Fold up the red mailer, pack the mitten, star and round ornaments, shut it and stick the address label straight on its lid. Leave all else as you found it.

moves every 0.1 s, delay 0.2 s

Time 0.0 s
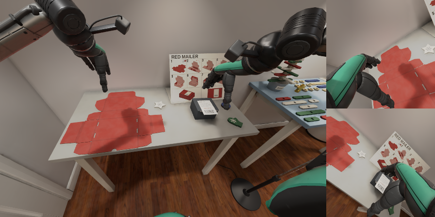C543 R546557336501600500473500596096t515488623i521606624m504606625r487607622l472604602e619507258 L452552349500600500527500404096t515512623i521394624m504394625r487393622l472396602e399537273 E484535

hold
E509499
E532497
E565495
E599492
E627490
E642488
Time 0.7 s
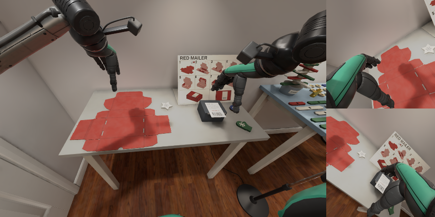C543 R556557331501600500483500599096t515488623i521606624m504606625r487607622l472604602e621507246 L464553353500600500517500401096t515512623i521394624m504394625r487393622l472396602e403537282 E489534

E643488
E630490
E603492
E567495
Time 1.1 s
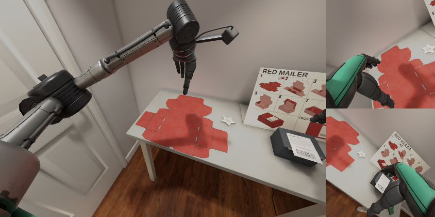C539 R598557287501600500536500593096t515488623i521606624m504606625r487607622l472604602e610508181 L530553353500600500464500407096t515512623i521394624m504394625r487393622l472396602e441538324 E521532

hold
hold
hold
hold
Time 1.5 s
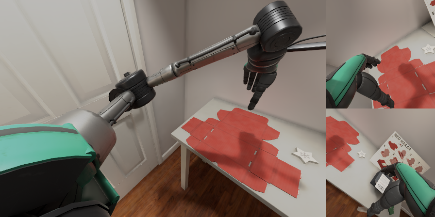C536 R610558249501600500566500575096t515488623i521606624m504606625r487607622l472604602e585509145 L570554335500600500434500425096t515512623i521394624m504394625r487393622l472396602e476539338 E541530

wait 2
E499500
E487504
E460513
E425524
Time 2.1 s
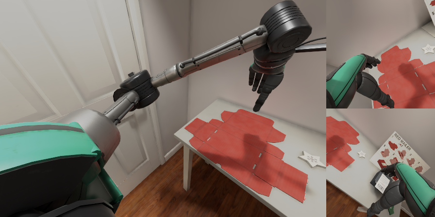C536 R610558247501600500567500574096t515488623i521606624m504606625r487607622l472604602e583509144 L571554334500600500433500426096t515512623i521394624m504394625r487393622l472396602e478539338 E542530

E392534
E371541
E365543
E375540
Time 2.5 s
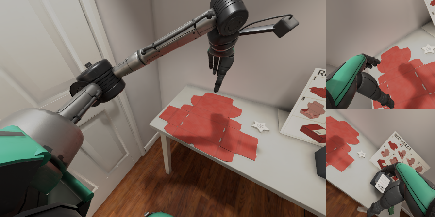C543 R601556281501600500542500591096t515488623i521606624m504606625r487607622l472604602e606507174 L538552352500600500458500409096t515512623i521394624m504394625r487393622l472396602e448537328 E525536

E401532
E438520
hold
hold
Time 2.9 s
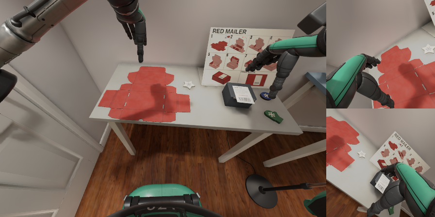C553 R566554326501600500494500600096t515488623i521606624m504606625r487607622l472604602e621505235 L477550358500600500506500400096t515512623i521394624m504394625r487393622l472396602e409535295 E496545

hold
hold
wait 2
R500499500 L500499500
R500493499e503501501 L500493499e506506501
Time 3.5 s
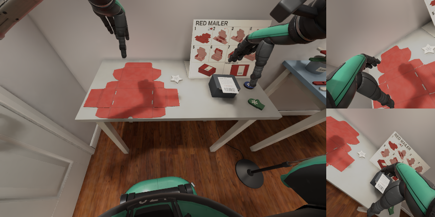C554 R560554331501600500487500599096t515488623i521606624m504606625r487607622l472604602e621505243 L469550357500600500513500401096t515512623i521394624m504394625r487393622l472396602e405535289 E492546

R500484499e505498502 L501483499501500500500e513509501
R500477499501500500500e505493503 L501476498e518506500
R500477499e505491505 L501477499e519502499
R500481499e504490505 L500482500e518501497
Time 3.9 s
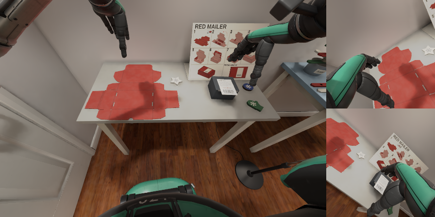C554 R560553332501600501487499599096t515488623i521606624m504606625r487607622l472604602e622508245 L469548358501600501513501401096t515512623i521394624m504394625r487393622l472396602e408540291 E492546

R500489501e503493505 L500490501e518506498
R500497502499500500500e501498504 L500499501e514510499
R500502501e500502503 L500503501499500501500e508509501
hold
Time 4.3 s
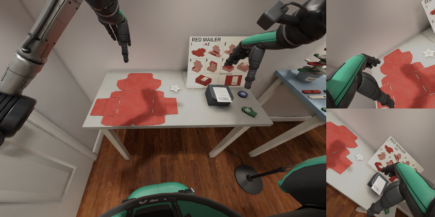C551 R560555336501600501487499599096t515488623i521606624m504606625r487607622l472604602e623513251 L468551362501600501513501401096t515512623i521394624m504394625r487393622l472396602e414550294 E492546

hold
hold
R499499499
R496501499500500503500
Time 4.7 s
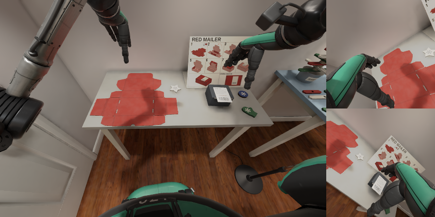C552 R560556336501600500487500599096t515488623i521606624m504606625r487607622l472604602e623513251 L468551362500600500513500401096t515512623i521394624m504394625r487393622l472396602e417552293 E492546

R490504500498500507500 L500500500
R482506499497499513500e502510503
R474507499495499519500e502512505
R466506498493500525500e502518508
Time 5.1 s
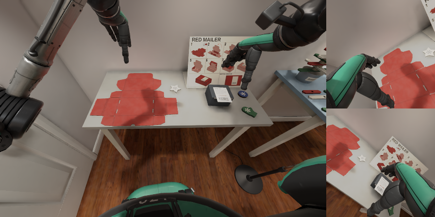C552 R557557336494600499487501599096t515488623i521606624m504606625r487607622l472604602e624515252 L468551362500600500513500401096t515512623i521394624m504394625r487393622l472396602e417552294 E492546

R459505498491501531500e502522510
R453501498489502537500
R450494499487503542500
R450487501484505546500
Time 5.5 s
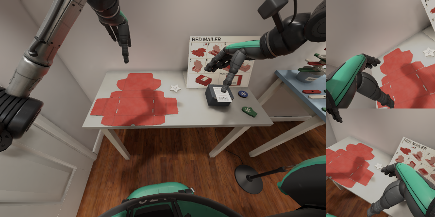C552 R541559334458590489486506599096t515488623i521606624m504606625r487607622l472604602e624522255 L468551362500600500513500401096t515512623i521394624m504394625r487393622l472396602e417552294 E492546

R452479505481508550500
R458474511476511553500e494541514
R467472519472514556500e490542514
R477475527467516557500e486546514
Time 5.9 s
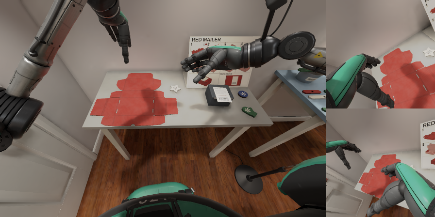C552 R519551335411541479486519597096t515488623i521606624m504606625r487607622l472604602e624536260 L468551362500600500513500401096t515512623i521394624m504394625r487393622l472396602e416552294 E492546

R487485535462518557500e482547513
R495501542457519555500e478549513
R499521546453521552500e473548512
R498545543448522549500e469548511
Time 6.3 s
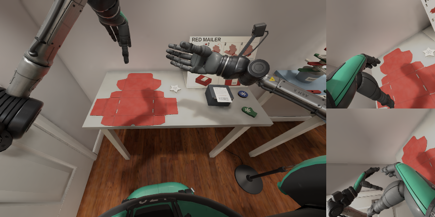C552 R511540348409458502479550584096t515488623i521606624m504606625r487607622l472604602e619555266 L468551362500600500513500401096t515512623i521394624m504394625r487393622l472396602e416552294 E492546

R492569534443522545500
R482590520439521540500
R474601505436520537500
R473600494434520535500e457532507
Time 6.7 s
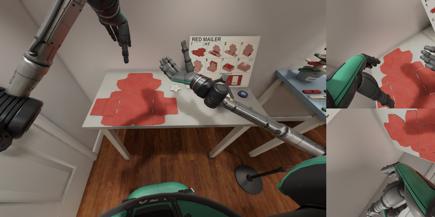C552 R512559367461436566454576545096t515488623i521606624m504606625r487607622l472604602e606575270 L468551362500600500513500401096t515512623i521394624m504394625r487393622l472396602e416552294 E492546

R479584489437520533500e464521509
R488562489443520530500e473510512
R493545487448520528500e479505513
R492533483452520525500e483502514
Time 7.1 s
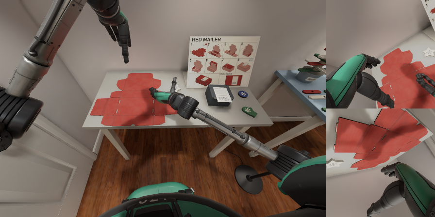C552 R504600367503506600422562498096t515488623i521606624m504606625r487607622l472604602e590588273 L468551362500600500513500401096t515512623i521394624m504394625r487393622l472396602e417552294 E492546

R489524478454518522500e483500513
R485515474456516519500e483500512
R483505472458515517500e483499512
R483497473460513514500
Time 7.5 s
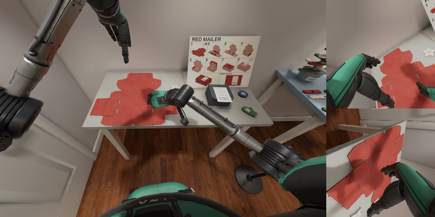C552 R501615358513569571404526493096t515488623i521606624m504606625r487607622l472604602e582590278 L468551362500600500513500401096t515512623i521394624m504394625r487393622l472396602e416552294 E492546

R484485482463511512500
R487479493470508508500e469500514
R491478503479505505500e467501512
R495482507487503503500e471500509
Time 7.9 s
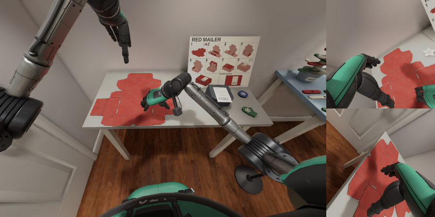C552 R493614347505597523400504502096t515488623i521606624m504606625r487607622l472604602e574590283 L468551362500600500513500401096t515512623i521394624m504394625r487393622l472396602e416552294 E492546

R497485507491501501500e477499507
R498488505493500501500e481498506
R498492503495500501500e486499504
R499495502e491499502
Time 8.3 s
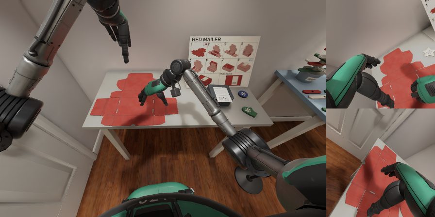C552 R491607349501600504400501505096t515488623i521606624m504606625r487607622l472604602e562589287 L468551362500600500513500401096t515512623i521394624m504394625r487393622l472396602e417552294 E492546

R499498500499500500500
R500499500
hold
hold
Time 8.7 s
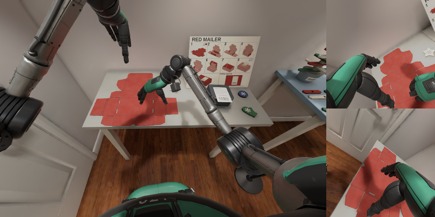C552 R491605349500600500400500505096t515488623i521606624m504606625r487607622l472604602e558589288 L468551362500600500513500401096t515512623i521394624m504394625r487393622l472396602e417552294 E492546

hold
L500501500
L499504499
L499511498500501500500
L498520496501502499500e495518492
L497529494501502499500e494526488
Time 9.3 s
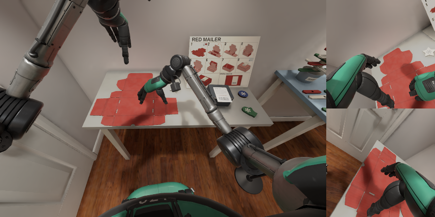C552 R491605350500600500400500505096t515488623i521606624m504606625r487607622l472604602e558589289 L468552362500600500513500401096t515512623i521394624m504394625r487393622l472396602e416552293 E492546

L497537490501503500500e494532483
L497541487501503500500e493534479
L496545482501503500500e491537473
R500500499 L496548477501504500500e491539468
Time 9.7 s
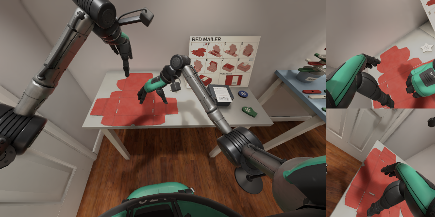C552 R491605350500600500400500505096t515488623i521606624m504606625r487607622l472604602e558589289 L467565359500600502509502400096t515512623i521394624m504394625r487393622l472396602e414562289 E492546

L497548473502504500500e491539462
L497546469502504500500e491536458
L498543465502504500500e491532455
L499538462502504500500e492528454
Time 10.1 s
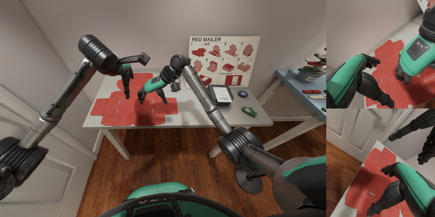C552 R491605349500600500400500505096t515488623i521606624m504606625r487607622l472604602e558589289 L465584350501600504505504400096t515512623i521394624m504394625r487393622l472396602e410577276 E492546

L500532461502505500500e493523454
L500527462501505501500e494518455
L500521464501504501500e495513458
L501516467502503500500e495509462
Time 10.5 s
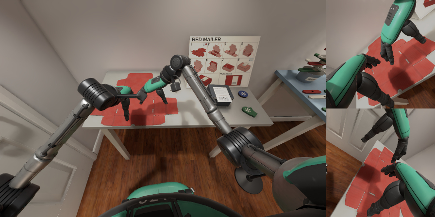C552 R491605349500600500400500505096t515488623i521606624m504606625r487607622l472604602e558589289 L464599335501600508498508400096t515512623i521394624m504394625r487393622l472396602e406589257 E492546

L501512471502503500500e496506468
L501508477501503500500e497504475
L501505484e499502482
L501503490500501500500
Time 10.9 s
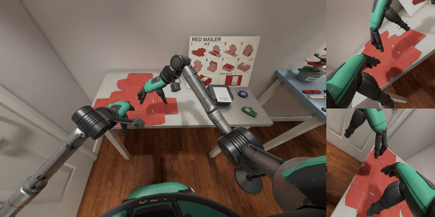C552 R491605349500600500400500505096t515488623i521606624m504606625r487607622l472604602e558589289 L464605322501599510494510401096t515512623i521394624m504394625r487393622l472396602e404593241 E492546

L501501495
hold
hold
hold
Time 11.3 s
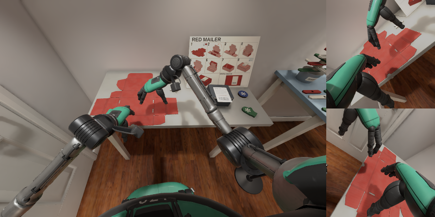C552 R491605350500600500400500505096t515488623i521606624m504606625r487607622l472604602e558589289 L465607318501599511492511401096t515512623i521394624m504394625r487393622l472396602e403594236 E492546

B501501499
B506506497
B515513493
B524520489
B531527486
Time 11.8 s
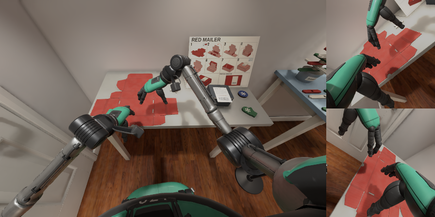C551 R490605350500600500400500505096t515488623i521606624m504606625r487607622l472604602e557589289 L464606319501599511492511401096t515512623i521394624m504394625r487393622l472396602e403594236 E492546

B536532483
B540534481
B540534481
B539533482
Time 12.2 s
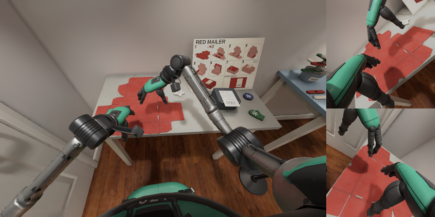C552 R491605349500600500400500505096t515488623i521606624m504606625r487607622l472604602e560589287 L465607318501599511492511401096t515512623i521394624m504394625r487393622l472396602e405594233 E492546

B535530483
B530525486
L501499499 B521519490
B513511494
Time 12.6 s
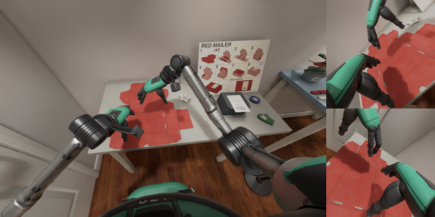C552 R491605349500600500400500505096t515488623i521606624m504606625r487607622l472604602e560589287 L465607318501599510492510401096t515512623i521394624m504394625r487393622l472396602e405594233 E492546

hold
hold
hold
hold
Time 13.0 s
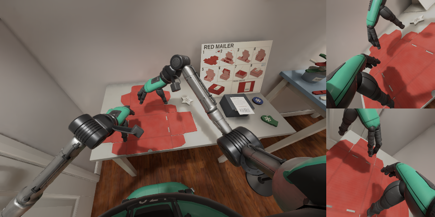C552 R491605349500600500400500505096t515488623i521606624m504606625r487607622l472604602e558589288 L465607318501599510492510401096t515512623i521394624m504394625r487393622l472396602e403594235 E492546

hold
hold
hold
hold
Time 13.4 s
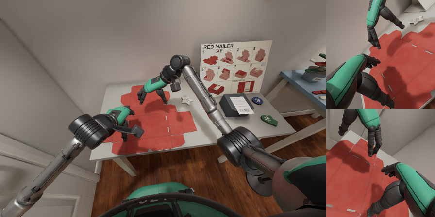C552 R491605349500600500400500505096t515488623i521606624m504606625r487607622l472604602e558589288 L465607318501599510492511401096t515512623i521394624m504394625r487393622l472396602e403594235 E492546

hold
Li498500500m500512501r500507501l500501501
Li496500500m500543488r500533498l502518507
Li495500500m501558464r501561474l505549500
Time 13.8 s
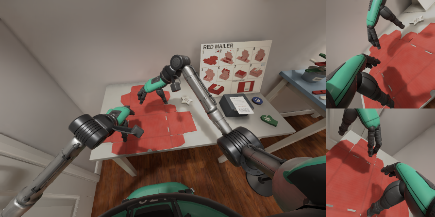C552 R491605350500600500400500505096t515488623i521606624m504606625r487607622l472604602e558589289 L464607318501599511492511401096t515512623i521394624m504394625r487393622l472396602e403594236 E492546

Lm502543455r502554453l507562474
Li498500500m502519467r499528452l504542454
Lm501504486r500507473l502515462
Lm500502493r501501490l500499482
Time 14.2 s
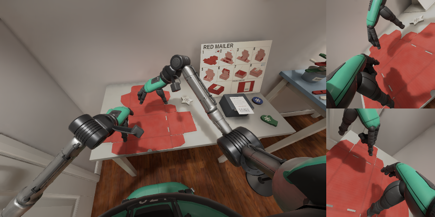C552 R491605349500600500400500505096t515488623i521606624m504606625r487607622l472604602e558589289 L464607318501599511492511401072t515512623i516396624m505454586r488458586l478457591e403594236 E492546

Lm500500495r501500496l500500494
R496503498500499500500t500505501i500495501m500495500r500495500l500497502 L502502498t500495501i500505501r501500497l501500496
R488509493500498500500t500510501i500490501m500489500r500489500l500492504e502499501 L507508493499499500500t500490502i500510502
R481514489500497500500t500511501i500488501m500488500r500488500l500491504e504498502 L511513488498498500500t500488501i500512501
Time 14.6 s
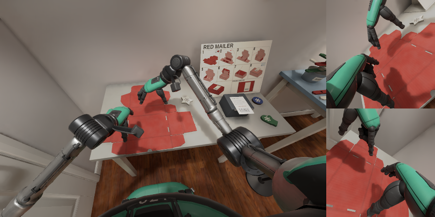C552 R491605349500600500400500505096t515488623i521605624m504606625r487607622l472604602e558589289 L464607318501599511492511401071t515512623i515395624m506456575r490460568l478461561e403594236 E492546

R479516488500496500500t500512500i500488500m500488500r500488500l501492504e504497504 L513515486498498500500t500489499i500513495
R479517489500496500500t500505501i500498500m500499500r500494500e500498502 L513515487498498500500t500490494i500511491
R480518490500496500500t500516500i500493500m500496500r500496500l500496502e497500501 L513515487498498500500t499489488i500511484
R482520490500497501500t500503500i500498500m500496500r500498500l500497501e499499501 L512515487498498501500t500489484i500507489
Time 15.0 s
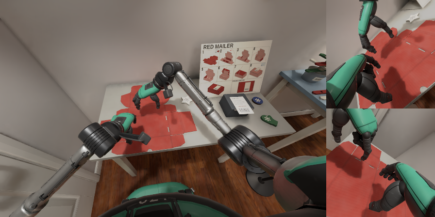C552 R483611346500600500400500500074t515502624i521590626m504592625r488591622l472594607e559588289 L469612314501600509495509401048t515497624i515412623m506456574r490460566l479461560e405595233 E492546

R486523492500498501500t500511500i500494500e501500500 L512515487498498501500t500495491i500504493
R491524495t500495500i500501500m500498500 L513514487498498500500t500497495i500501499
R496526497500499500500 L513515487498498500500t500496499i500504499m500500499r500499499
R499525499t500494499 L510516489498499500500t500500499i500501499m500501500r500499500
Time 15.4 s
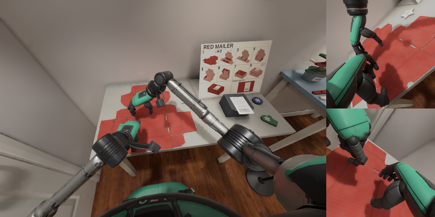C552 R476620342500600500400500496060t515512625i521586626m504588625r488589622l472591609e558588290 L474618308500600506498506400032t515486609i516422609m506456574r490460566l479461560e409597230 E492546

R500520500 L505519493497499500500t500498499i500501499m500501500
R500516500 L502522496t501491496i501508496m500500498r500500498l500499498
R500514500 L500523497498500500500t501499498i500499499m500499500r500501500l500499500
R500511500 L500522497498500500500l500500501
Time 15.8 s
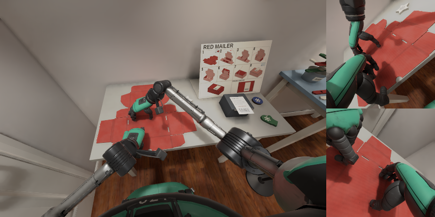C552 R476629342500600500400500496067t515506624i521588626m504588625r488589622l472591609e557590288 L477625305500600502500502400028t515483608i516424608m506457574r490459566l479461559e411599227 E492546

L500518498t500505501r500500501
R501510500 L500514500
Rm500502501
Rt500500501
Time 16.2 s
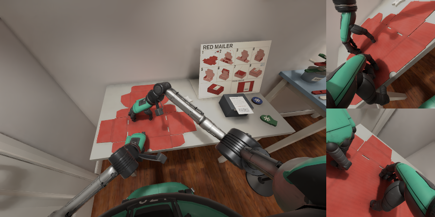C551 R475631343499600500400499496067t515505624i521587626m504587625r488589622l472591609e557590288 L477634304500600500499500400029t516483607i516423607m506456574r490460566l479461560e411599226 E492546

Li500500501
Rt500501501m499503501
R502511500i500502500m499504501 L499500501502500500500
R502512500 L499498501509500500500i500500501
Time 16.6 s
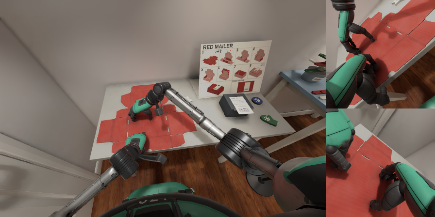C552 R475630343499600500400499496067t515505625i521587626m504586625r488589622l472591609e557590288 L477635304500600501500501400029t516484607i516423607m506456574r490460566l479461560e411599225 E492546

R502513500 L499497503511500500500
Rt500501500m499505501 L499498507507501500500
Ri500503500 L499501510
Rm499506501 L498502512e499500508
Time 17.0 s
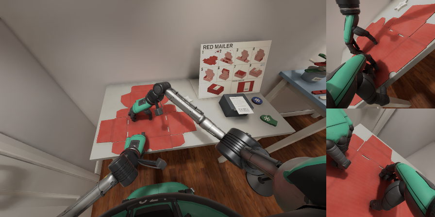C551 R475630343499600501400500495067t515505625i521587626m504586625r488589622l472591609e557590288 L477634305500599511499511401029t516484607i516423608m506456574r490460566l479461560e409598223 E492546

Ri500503499 L498502510e499500507
L498500507e499500505
L498500507
Ri500499500m500506501 Lt499497499
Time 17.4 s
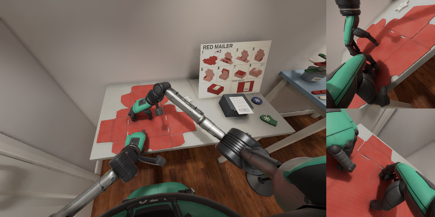C551 R475631343500600501400500495067t515505624i521589625m504587625r488589622l472591609e557590289 L477634308500599512499512401031t517485607i516423608m506456574r490460566l479461560e409598225 E492546

R502513500m500507502 L499498506501499500500
Ri500498501 L499493505502499500500t498495498
L499486506504500500500
Rm500508502 L498481508507500500500t498494497
